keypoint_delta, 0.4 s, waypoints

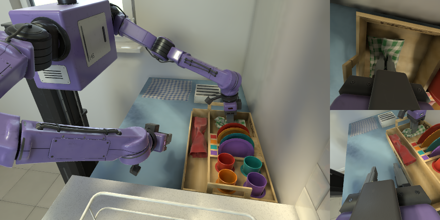R -23 448 540, 29 53 79, 94 0 -35, 48. L 279 557 754, 16 99 -3, -18 0 -98, 10. Base. Camera 1405, -1 54 84, 100 2 0

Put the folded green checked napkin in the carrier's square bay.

R501500500 L499503496494501460508500539 B500500500
